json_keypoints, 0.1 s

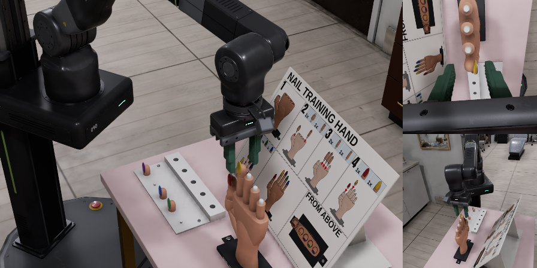R 657 -237 252, 2 4 -100, -57 -82 -5, 40. Camera 1022 -1111 1018, -37 71 -60, 89 46 0
{"arm": {"points": [653.8, -242.0, 371.9, 673.9, -212.6, 253.4, 639.6, -262.0, 250.6]}}

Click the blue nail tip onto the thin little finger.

{"arm": {"points": [648.7, -239.6, 411.9, 668.5, -210.2, 293.4, 634.2, -259.6, 290.7]}}
